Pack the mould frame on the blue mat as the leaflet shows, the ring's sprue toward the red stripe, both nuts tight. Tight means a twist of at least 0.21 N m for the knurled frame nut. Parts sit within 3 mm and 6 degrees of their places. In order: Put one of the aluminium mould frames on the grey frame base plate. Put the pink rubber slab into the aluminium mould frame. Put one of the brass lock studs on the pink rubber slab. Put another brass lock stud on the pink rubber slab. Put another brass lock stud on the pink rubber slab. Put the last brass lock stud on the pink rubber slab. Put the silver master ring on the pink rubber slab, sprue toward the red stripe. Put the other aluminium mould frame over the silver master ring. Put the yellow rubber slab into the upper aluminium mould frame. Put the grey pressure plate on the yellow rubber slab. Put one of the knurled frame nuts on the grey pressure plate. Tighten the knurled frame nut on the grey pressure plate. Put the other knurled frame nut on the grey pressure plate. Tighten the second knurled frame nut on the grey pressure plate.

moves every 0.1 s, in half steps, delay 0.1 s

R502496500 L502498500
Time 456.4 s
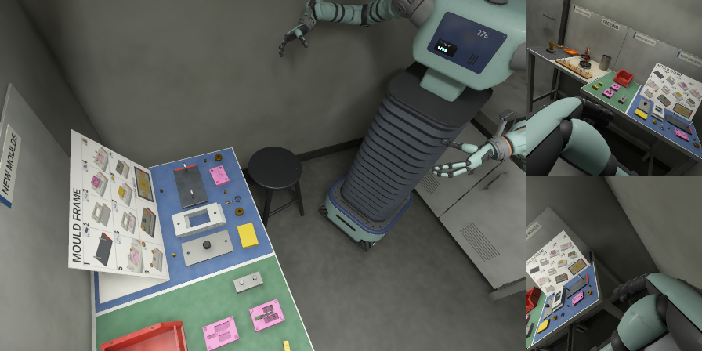C554 R538654514502526404409539509080t513490603i518589604m503590605e624652584 L630648378424544548547485587080t513510603i518411604m503411605e732670393

B503502499
B510509495
B519518490
B527525486
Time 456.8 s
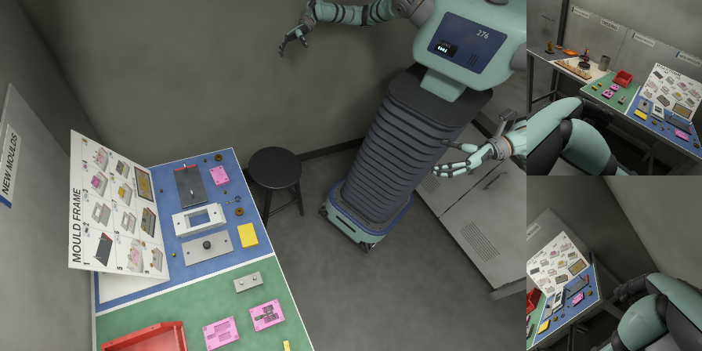C554 R538654513501526403409540510080t513490603i518589604m503590605e625652582 L629647376425545549548486587080t513510603i518411604m503411605e731670390

B535532483
B541537480
B545541477
B546542477
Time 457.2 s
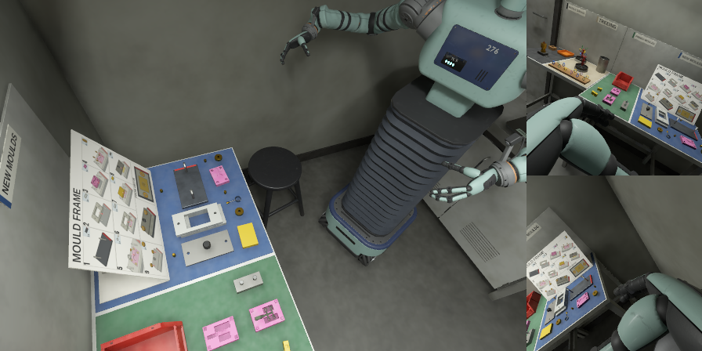C554 R539654497495527404409539515080t513490603i518589604m503590605e628651565 L621648355428544553553485584080t513510603i518411604m503411605e725670368

B546541477
B544538478
L500496502 B539534481
B532529484
